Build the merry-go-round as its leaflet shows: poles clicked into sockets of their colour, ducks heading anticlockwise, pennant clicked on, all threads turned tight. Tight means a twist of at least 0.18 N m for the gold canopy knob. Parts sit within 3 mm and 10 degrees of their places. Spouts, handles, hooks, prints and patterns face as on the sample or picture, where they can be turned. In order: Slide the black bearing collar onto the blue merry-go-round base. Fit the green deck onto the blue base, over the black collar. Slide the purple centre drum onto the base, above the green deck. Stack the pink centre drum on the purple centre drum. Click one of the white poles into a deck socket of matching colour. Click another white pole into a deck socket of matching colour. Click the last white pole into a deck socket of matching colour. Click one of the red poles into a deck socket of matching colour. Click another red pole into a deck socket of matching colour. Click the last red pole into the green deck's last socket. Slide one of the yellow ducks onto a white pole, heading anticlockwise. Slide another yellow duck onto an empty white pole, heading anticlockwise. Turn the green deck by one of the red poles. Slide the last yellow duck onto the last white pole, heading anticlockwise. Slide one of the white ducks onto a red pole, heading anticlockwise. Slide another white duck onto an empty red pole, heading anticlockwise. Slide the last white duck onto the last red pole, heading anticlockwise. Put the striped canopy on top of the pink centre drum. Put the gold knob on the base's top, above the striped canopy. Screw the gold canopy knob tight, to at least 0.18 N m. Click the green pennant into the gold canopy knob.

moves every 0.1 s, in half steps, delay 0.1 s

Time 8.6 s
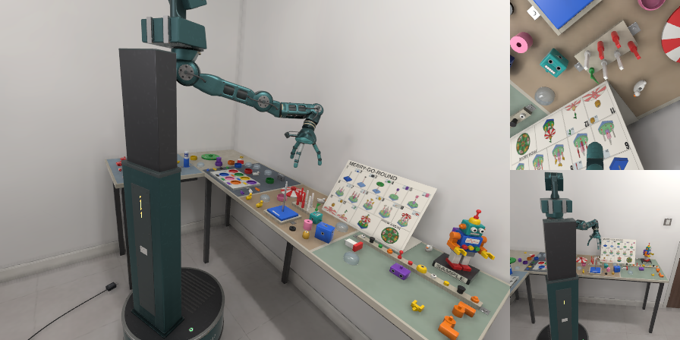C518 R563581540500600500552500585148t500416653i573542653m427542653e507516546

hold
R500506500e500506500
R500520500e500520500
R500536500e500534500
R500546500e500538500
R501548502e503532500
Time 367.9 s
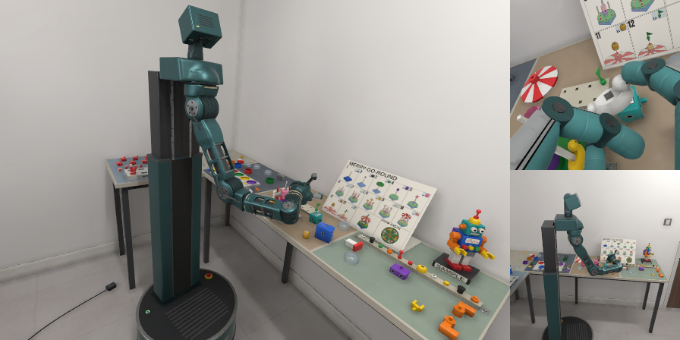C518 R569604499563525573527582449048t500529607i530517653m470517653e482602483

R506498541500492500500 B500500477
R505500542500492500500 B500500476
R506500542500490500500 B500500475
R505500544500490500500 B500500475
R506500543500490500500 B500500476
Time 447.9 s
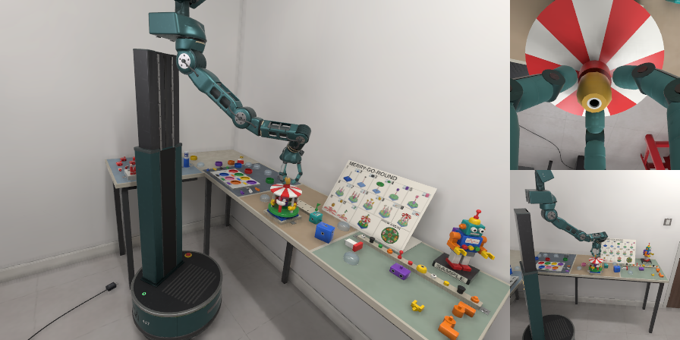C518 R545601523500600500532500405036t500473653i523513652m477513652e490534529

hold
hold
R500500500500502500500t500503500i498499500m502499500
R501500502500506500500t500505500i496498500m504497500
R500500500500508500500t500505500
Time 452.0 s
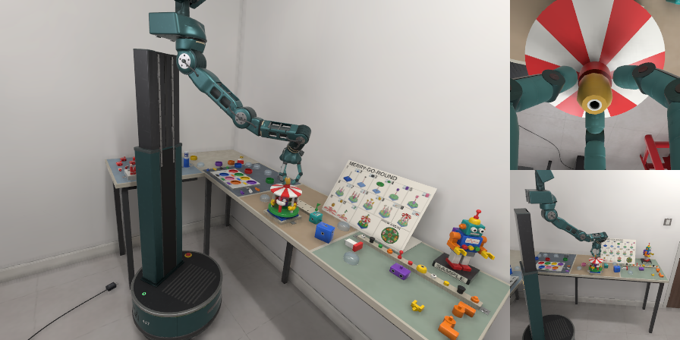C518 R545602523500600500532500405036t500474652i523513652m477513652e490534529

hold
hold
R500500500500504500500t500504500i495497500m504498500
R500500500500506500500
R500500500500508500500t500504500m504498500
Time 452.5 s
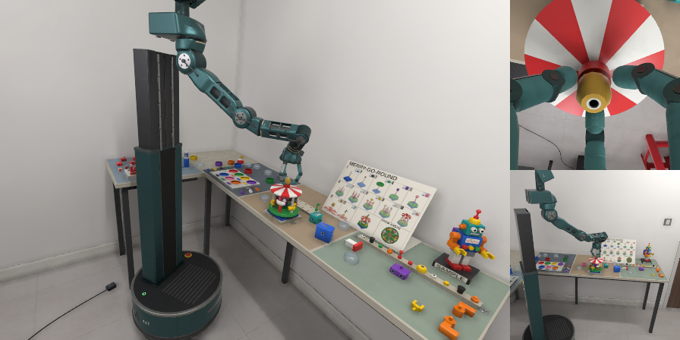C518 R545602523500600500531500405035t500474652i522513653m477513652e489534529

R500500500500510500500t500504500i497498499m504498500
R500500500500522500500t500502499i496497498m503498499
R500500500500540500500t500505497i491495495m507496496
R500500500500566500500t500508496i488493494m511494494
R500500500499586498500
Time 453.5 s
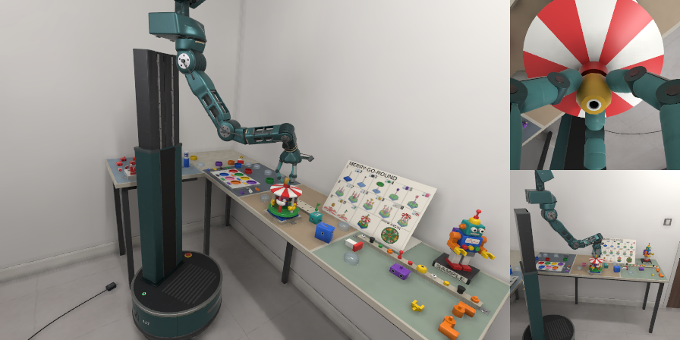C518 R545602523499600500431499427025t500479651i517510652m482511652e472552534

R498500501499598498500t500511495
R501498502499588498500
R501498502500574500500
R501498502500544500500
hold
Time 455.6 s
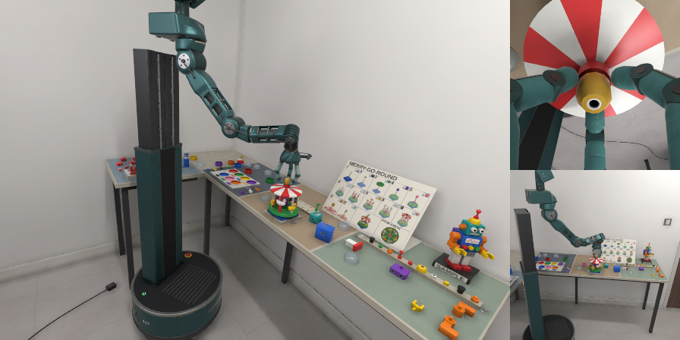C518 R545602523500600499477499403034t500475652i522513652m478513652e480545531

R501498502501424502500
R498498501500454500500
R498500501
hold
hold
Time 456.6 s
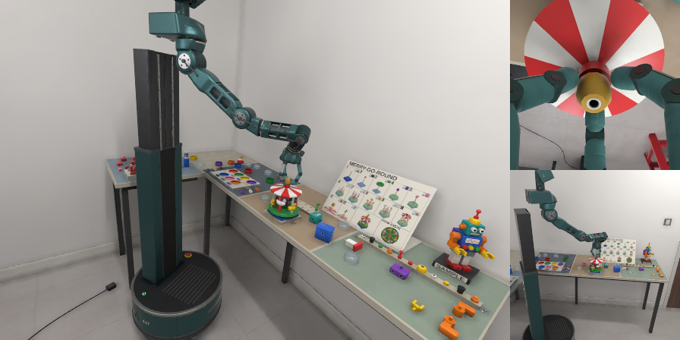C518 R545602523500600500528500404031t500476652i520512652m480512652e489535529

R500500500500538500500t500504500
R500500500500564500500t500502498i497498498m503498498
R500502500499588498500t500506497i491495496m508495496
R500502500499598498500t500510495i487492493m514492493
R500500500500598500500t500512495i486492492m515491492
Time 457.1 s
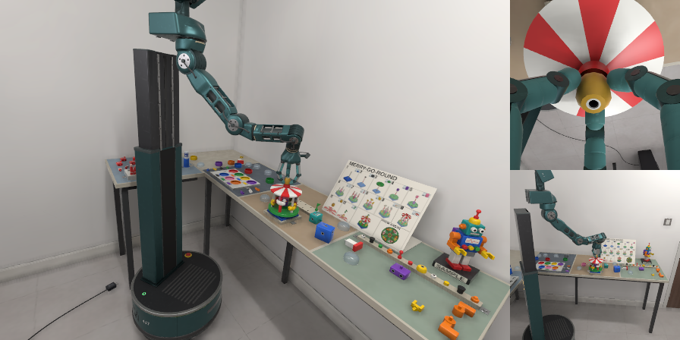C518 R545602523499600499480499402026t500477652i518510652m481511652e481544530

R500500500500598500500t500512495i486492492m516491492
R500500500499600498500
R500498500499600498500
R501498502499596498500
R501498502499588498500
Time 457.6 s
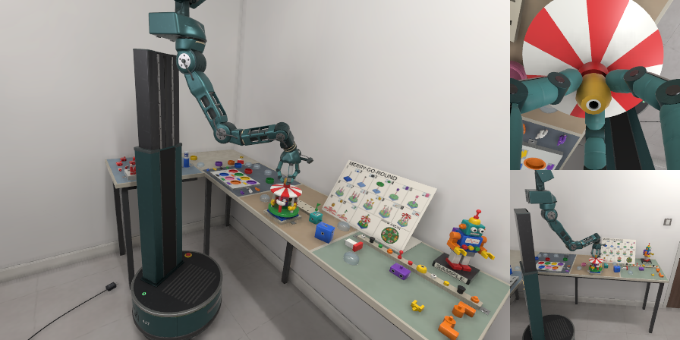C518 R545602523499600500406499466024t500479652i517510651m482510652e467556539

R501498502500574500500
R501498502500544500500
hold
R500500500
R500500500500500500500
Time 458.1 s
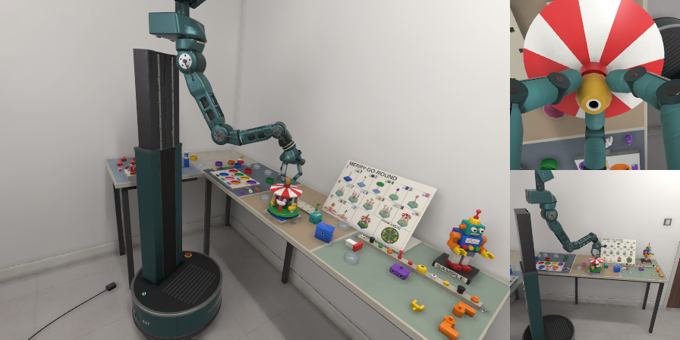C518 R545602523500600500400500510024t500479652i517510651m482510652e465557542

hold
Rt500508496i490494495m512493494
R502498499500498500500t500503499i496498499m504497499
R500498500500492500500t500499500i501500500m499500500
R500500500500480500500t500499500m499501500
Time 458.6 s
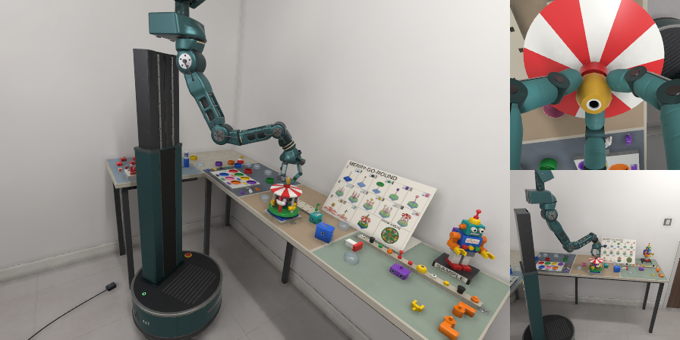C518 R545602523500600500400500508026t500478652i518510652m481511652e465557541

R500500500500464500500t500498500i501501500m499501500
R500500500500438500500t500498500i501501500m498501500
R499502498500412500500t500498500
R502500499500400500500i501501499
R502500499501398502500i502501500m499501500
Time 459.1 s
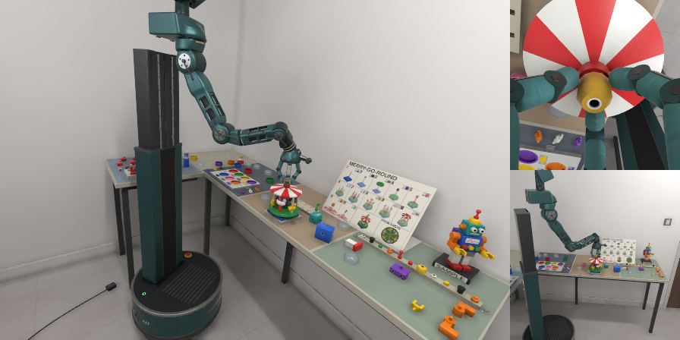C518 R545602523500600499411499454031t500475652i520511652m479512652e467556538

R502500499501398502500t500499500i502501500m498501500
R502500499502398499500i502501500
R499500498502398499500i502501500
R499498498500400500500t500499500
R502498499500408500500
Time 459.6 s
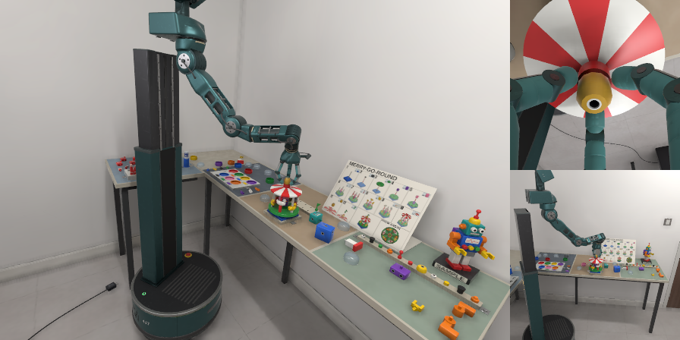C518 R545602523500600499486499401035t500474652i522513652m477513652e480545531

R501498502501424502500
R501500502501456502500
R501500502500484500500
hold
hold
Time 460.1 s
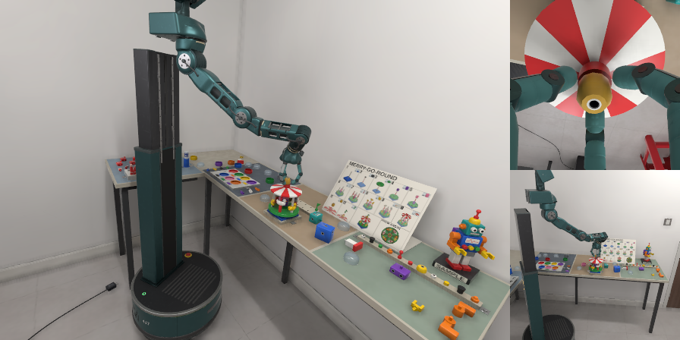C518 R545602523500600500532500405036t500473652i523513652m477513652e490534529

R499500498500504500500t500502500i498499500m502499500
R499500498500506500500t500504500i497498500m504498500
R500500500500508500500
R500500500500512500500t500504500i497498500m504497500
R500500500500524500500t500504500i497498500
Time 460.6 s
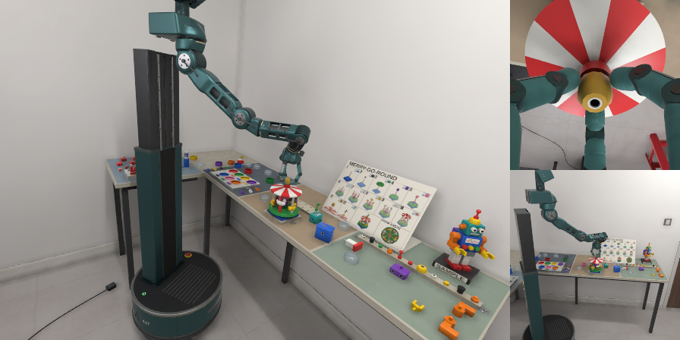C518 R545602523500600500526500403029t500477652i520512652m481511653e488536529

R500500500500540500500t500502499i497498499m504498498
R500502500500564500500t500506497i491495496m509495495
R502502499499586498500t500511495i486492492m515491492
R500500500499596498500i485492492m515491492
R500500500500600500500t500511495
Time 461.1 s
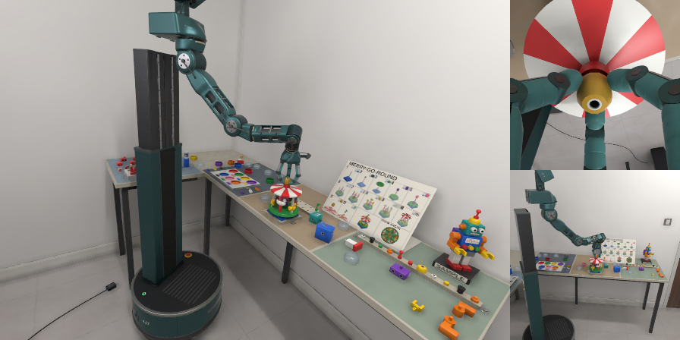C518 R545602523500600499471499404025t500479651i518510651m482510652e481544530

R500500500500600500500
R500498500500598500500
R500500500499598498500
R500500500499598498500
R500498500500590500500
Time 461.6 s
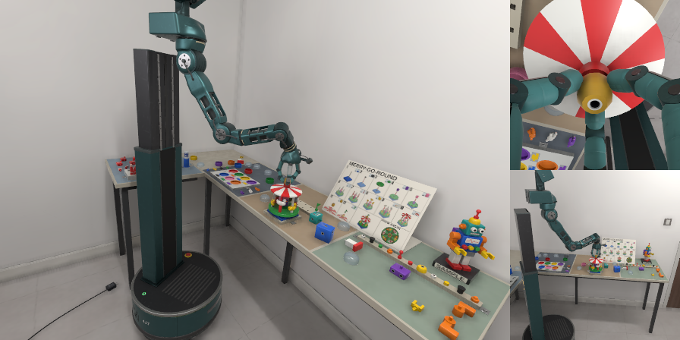C518 R545602523500600500406500466024t500479651i518510651m483510652e468555537

R500498500500574500500
R502498499499544498500
hold
hold
hold
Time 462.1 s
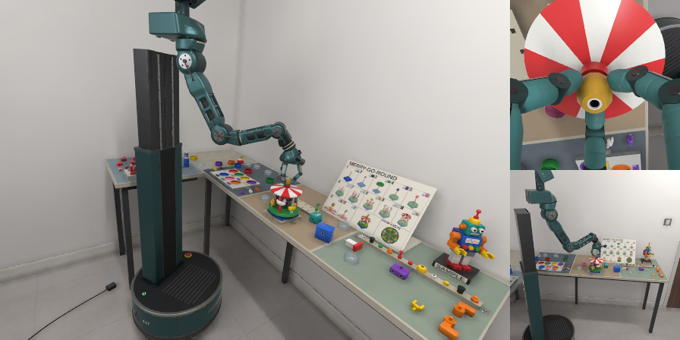C518 R545602523500600500401500510024t500479651i518510651m483510652e465557541

hold
hold
R499498503
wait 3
R500496500500498500500t500505498i493496497m507496497
R500496500500492500500t500501500i499500500m501500500
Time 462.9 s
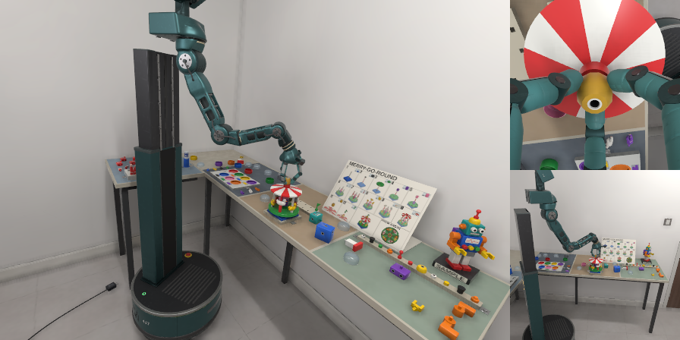C518 R545602523500600500400500509024t500479651i518510651m483510652e465558542

R500496500500480500500t500499500i501500500m499500500
R500498500500464500500t500498500i501501500m499501500
R499500498501438502500t500498499i501501499m499501499
R497502499501412502500m499501499
R500502500500400500500t500499500
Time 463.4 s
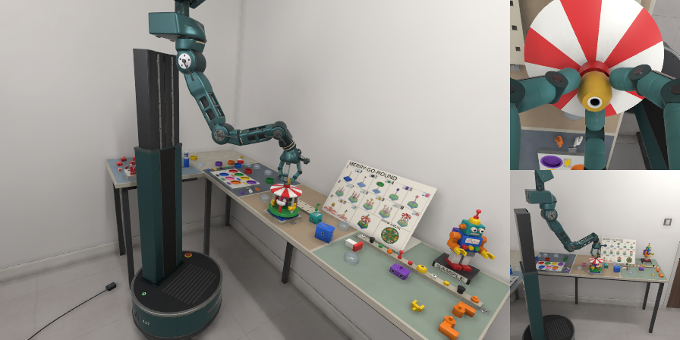C518 R545602523499600500407499463030t500476651i520512651m480511652e468555538

R502500499500398500500
R501500497500398500500
R502500499502398499500i501501501m498501501
R500500500503398501500t500498501i502501501
R500498500501400502500i502501501m498501501
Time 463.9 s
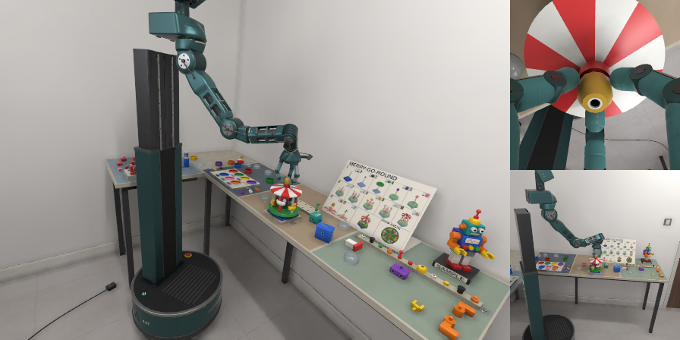C518 R545602523500600500468500405032t500476651i521512652m479512652e477548532

R502498499500410500500
R503498501500424500500i501501500m499501500
R501500502500454500500t500499500
hold
R497500499
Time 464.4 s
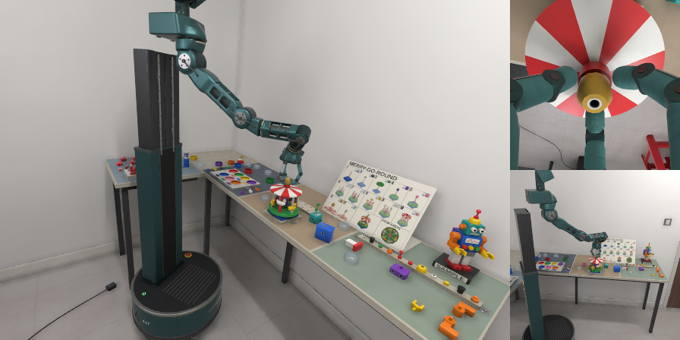C518 R545602523500600500532500405036t500474652i523513652m477513652e489534529

hold
hold
hold
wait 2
R502502499
hold
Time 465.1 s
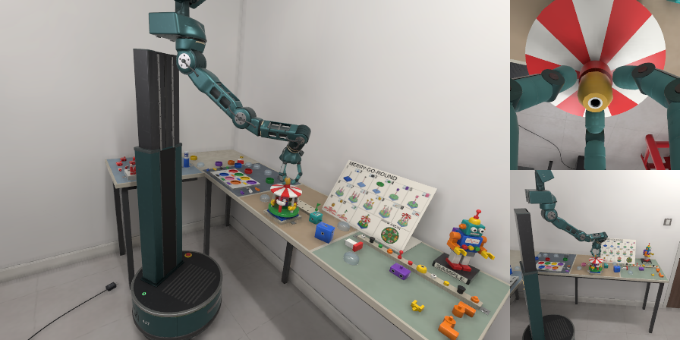C518 R545602523500600500531500405036t500473652i523513652m477513652e489535529

hold
hold
R500500500500502500500t500505500i497498500m504498500
R500500500500506500500
R500500500500508500500t500505500i497498500m504498500
R500500500500510500500t500502500i497498500m504498500
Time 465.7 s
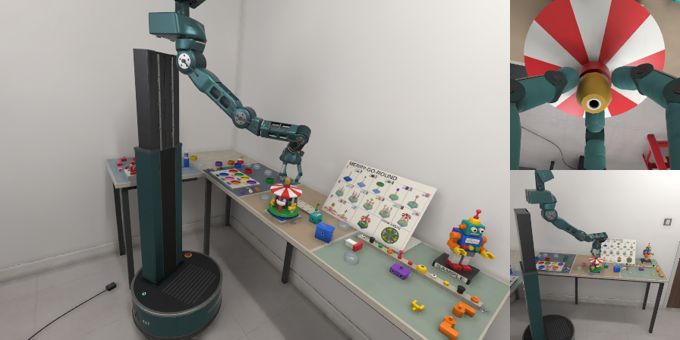C518 R545602523500600500529500404031t500477652i521512652m479512652e489534529

R500500500500522500500t500501500i500500501m501500500
R500500500500540500500t500505498i495497498m506497497
R500500500500566500500t500510496i490494495m511494494
R502500499499586498500t500512495i487492493m513492493
R500500500499596498500
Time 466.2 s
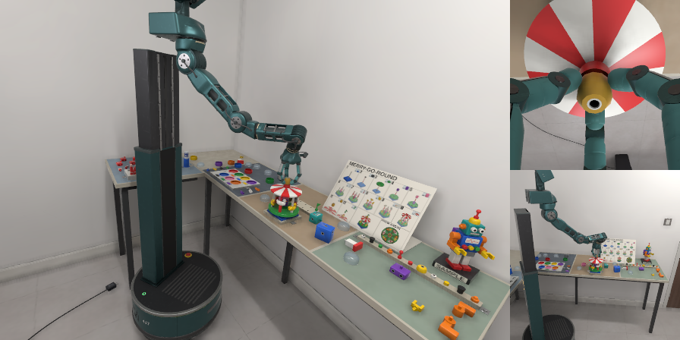C518 R545602523499600500489500401025t500479652i518510652m482510652e481544530

R500498500500600500500
R500498500500600500500t500512495i487492493m514492493
R500500500499598498500
R500500500499598498500
R498498501500598500500
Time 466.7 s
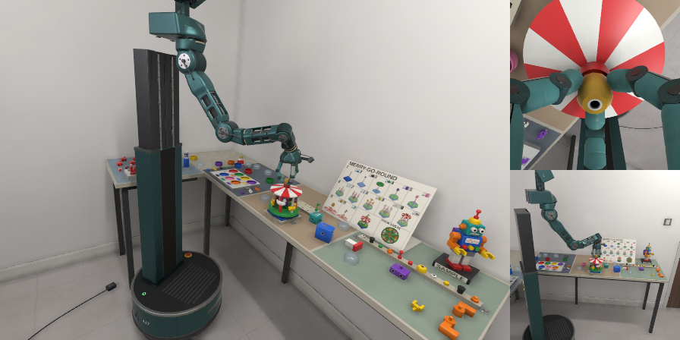C518 R545602523499600500419499441024t500479652i518510651m482510651e470554536

R501498502500588500500
R501500502499574498500
R503498501499544498500
hold
hold
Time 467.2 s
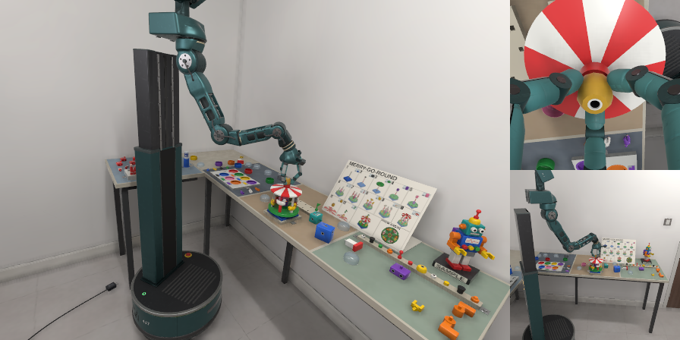C518 R545602523500600500400500509024t500479652i518510651m483510651e465557541

hold
R500500500500498500500t500506498i493496497m507496497
R500500500500492500500t500499500i499500500m501500500
R500500500500480500500i501500500m499500500
R500500500500466500500t500498500i501501500m499501500
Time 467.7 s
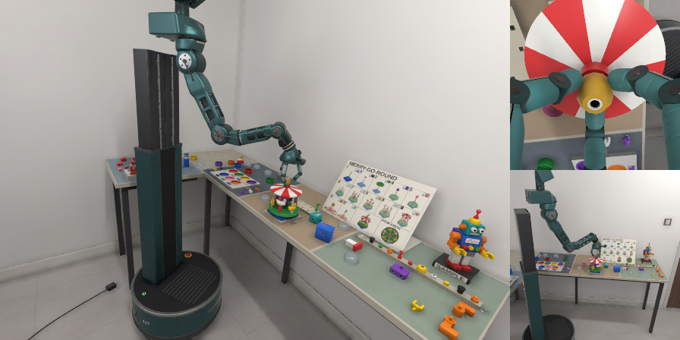C518 R545602523500600500400500502027t500478652i519511652m481511652e465557541

R500500500501438502500t500498500i501501500m499501500
R499502498501412502500t500497500i502501500m498501500
R502500499500400500500
R502500499500398500500t500498500
R499500498500398500500m498501500
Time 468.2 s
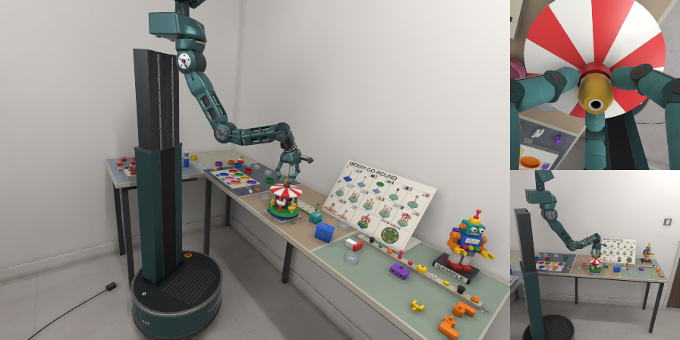C518 R545602523499600499421499438033t500475652i521512652m479512652e469554536

R500500500502398499500t500499500i501501500
R502498499502398499500t500499500
R502498499500400500500
R502500499501408502500
R501500502501422502500
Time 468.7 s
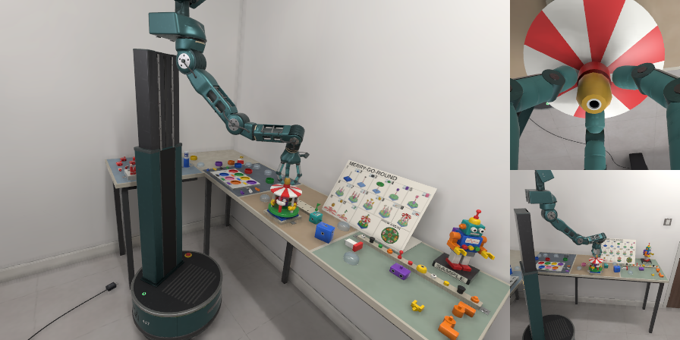C518 R545602523500600500504500400036t500473652i523513652m478513652e483542530

R501498502500454500500m499500500
hold
R497500499
hold
hold
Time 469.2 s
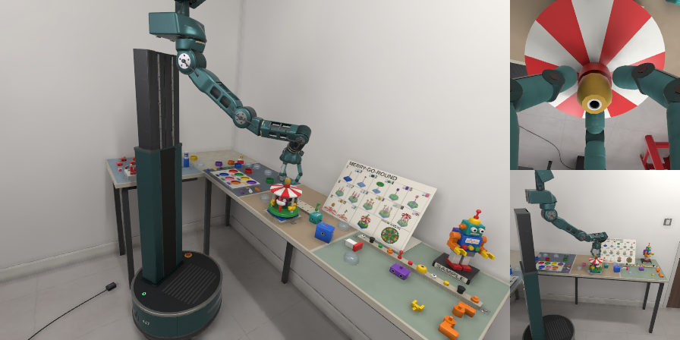C518 R545602523500600500532500405036t500473652i523513652m477513652e490534529

R502500499500504500500t500503500i498499500m502499500
R502500499500506500500t500505500i496498500m504498500
R500500500500508500500t500505500
R498500501500512500500t500505500i496498500m504498500
R500500500500522500500t500501500i499500500m501500500
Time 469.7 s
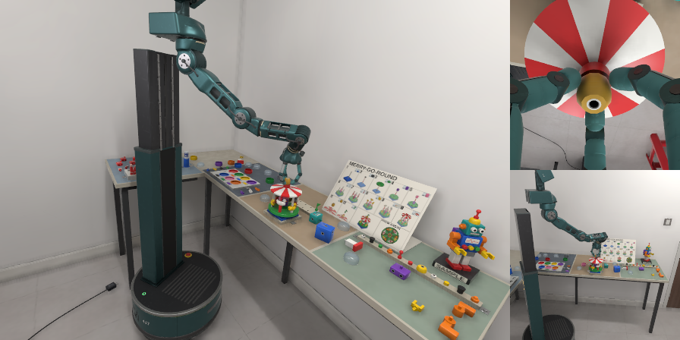C518 R545602523500600500527500404029t500478653i520511652m480512652e489535529

R502500499500538500500t500507497i492495496m508495496
R502502499500564500500t500512494i485492492m515491492
R500502500499588498500t500516492i482489489m519489489
R500500500499598498500t500516492i482490490m519489489
R500500500500600500500t500516492i481489489m520488488
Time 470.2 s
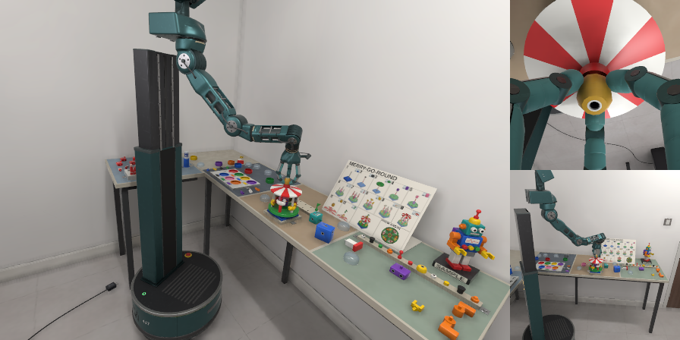C518 R545602523500600499471499404024t500480652i517510651m482511651e481544530

R500498500500598500500t500518491i479488487m523487486
R498498501500598500500t500519490i477487486m524486485
R498500501499598498500
R498498501499598498500
R498498501500590500500
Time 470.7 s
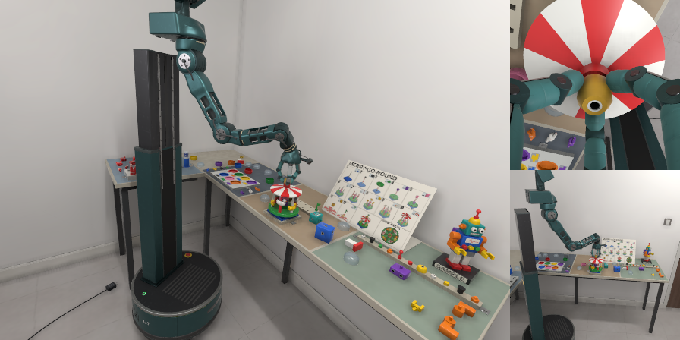C518 R545602523500600500403500474023t500480651i517510651m482511651e466556539

R501498502500574500500t500514494i484491492m518490491
R503498501499544498500t500513494i485491492m517490491
hold
Rt500514493i483490491m518489490
Rt500516492i481489489m521488488
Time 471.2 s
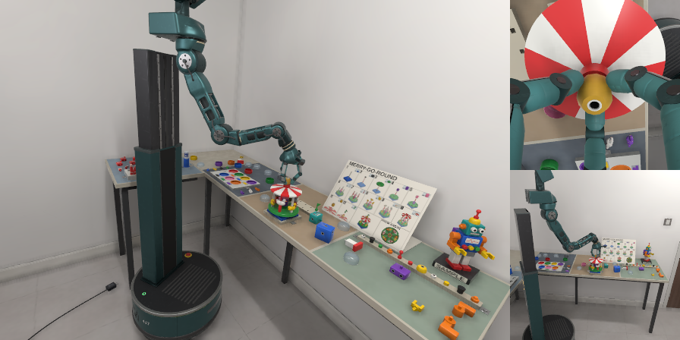C518 R545602523500600500400500510024t500480652i517510651m482511651e465558542

Rt500513494i484491492m517490491
R500500500500498500500t500505498i494497497m506496497
R500500500500492500500t500499500i501500500m499500500
R500500500500480500500t500499500i501501500m499501500
R501500502501466502500t500498500i501501500m499501500
R500500500501438502500t500498500i501501500m498501500
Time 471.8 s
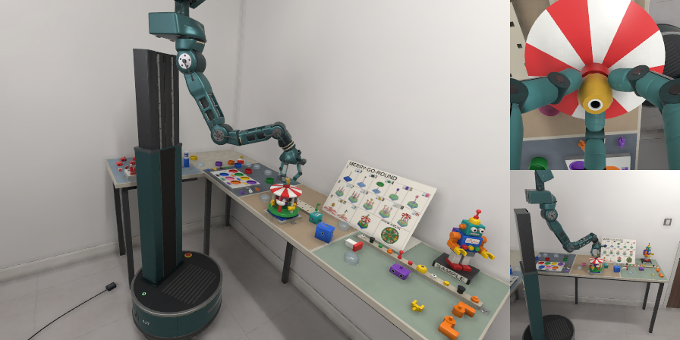C518 R545602523500600500400500499028t500478652i519511652m480512652e465557541

R499500498501412502500t500498500
R500500500500400500500m499500500
R502500499500398500500t500498500i501501500
R502500499502398499500i502501500m499500500
R502500499502398499500t500498500i502501500
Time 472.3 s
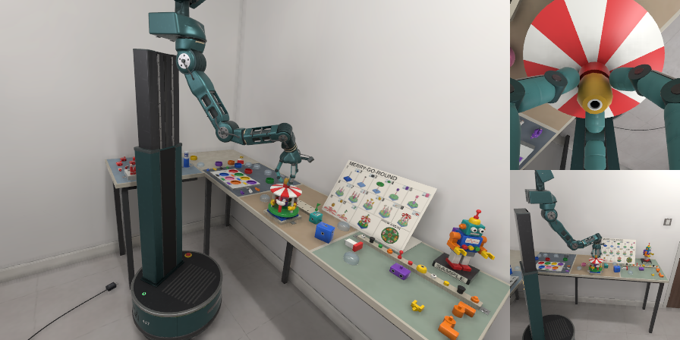C518 R545602523499600499435499424032t500475652i520512652m478512652e472552535

R502500499500398500500i502501500
R502500499500400500500m499501501
R500498500501408502500i501501501
R500498500501424502500
R501498502500456500500
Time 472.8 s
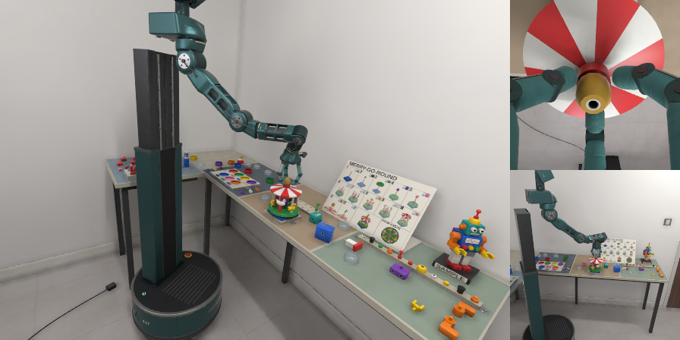C518 R545602523500600500525500403036t500474652i523513653m477513653e489535529

R498500501500484500500
hold
hold
R502500499500504500500t500502501i497498500m503498500
R502500499500506500500t500504501i495497500m505497500
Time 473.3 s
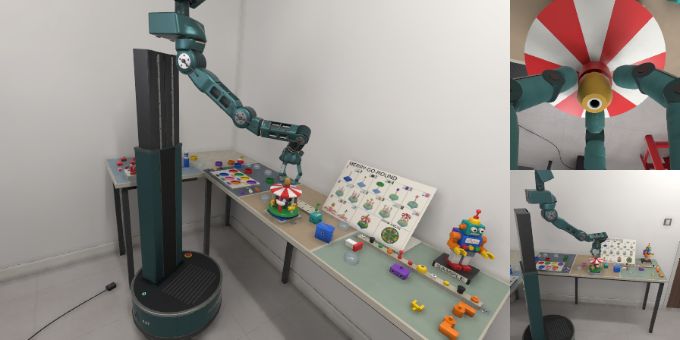C518 R545602523500600500532500405036t500474652i523513653m477513653e490534529

R500500500500508500500
R500500500500512500500t500501499i498499499m502499499
R500500500500524500500t500507497i492495496m508495496
R500500500500538500500t500512495i486492493m515492493
R500500500500560500500
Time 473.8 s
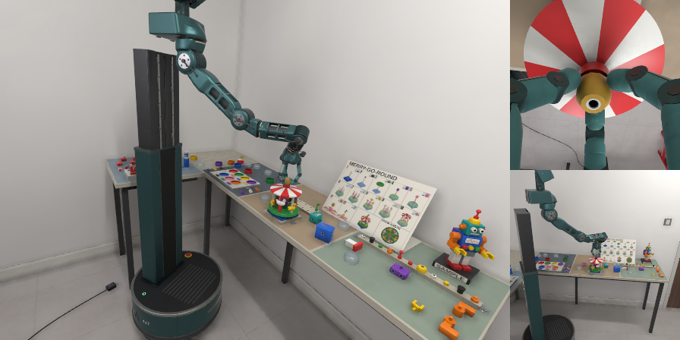C518 R545602523499600500517500401026t500478652i517510652m482511652e488536529

R500500500499580498500t500513495i485492492m515491492
R500500500499590498500t500515494i484490491m518489490
R500500500500592500500t500516492i481489489m521488488
R500500500500592500500t500518491i479488487m523487486
R501500502499590498500t500520490i477487485m525485484
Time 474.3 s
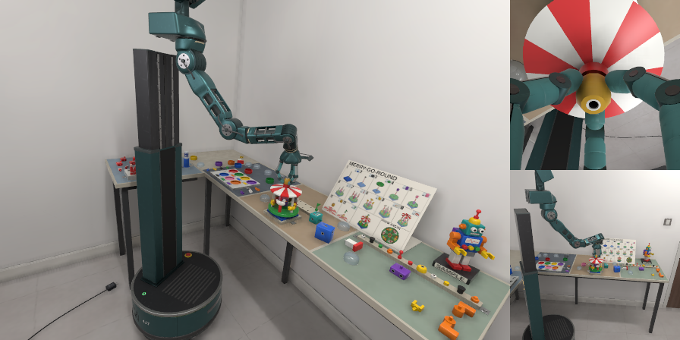C518 R545602523499600500437499423023t500479652i516509651m482510652e473551533

R501500502499582498500
R501498502500568500500
R501500502500540500500
R501500502499516498500
hold
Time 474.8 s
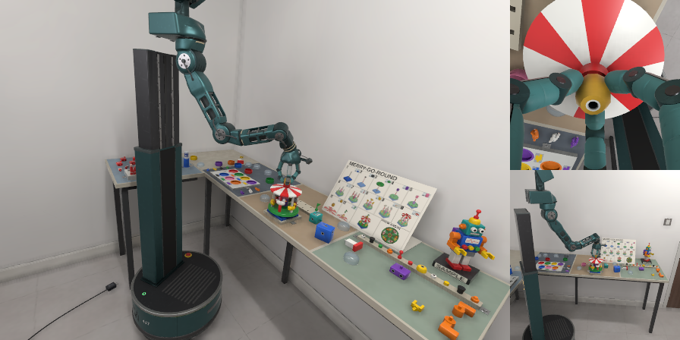C518 R545602523500600500408500461023t500480652i516509651m482510652e468555537

R500500500500502500500
R500500500500504500500
R500500500500520500500
R500500500500538500500
R501500502500554500500
